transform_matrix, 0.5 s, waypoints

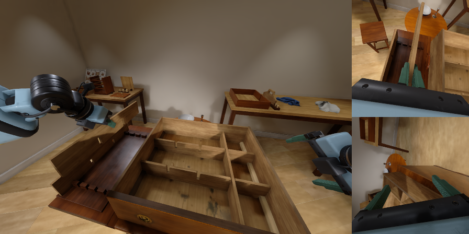R 509 -299 1070, 67 -1 -74, -67 -45 -60, 110. L 522 359 1093, 60 -2 -80, -3 -100 0, 9. Base. Head 13 30. Camera 197 20 1350, 85 19 -50, 22 -98 0
right matrix: 0.328 -0.669 0.667 0.509 -0.895 -0.446 -0.007 -0.299 0.302 -0.595 -0.745 1.070; gripper: 0.110
left matrix: 0.796 -0.031 0.604 0.522 -0.024 -1.000 -0.019 0.359 0.604 0.001 -0.797 1.093; gripper: 0.009
base: 0.000 0.000 0.000
head: 0.219 0.520

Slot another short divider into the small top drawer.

right matrix: 0.328 -0.668 0.667 0.509 -0.895 -0.446 -0.006 -0.299 0.301 -0.596 -0.745 1.070
left matrix: 0.795 -0.019 0.606 0.527 -0.016 -1.000 -0.009 0.157 0.606 -0.002 -0.796 1.104; gripper: 0.000
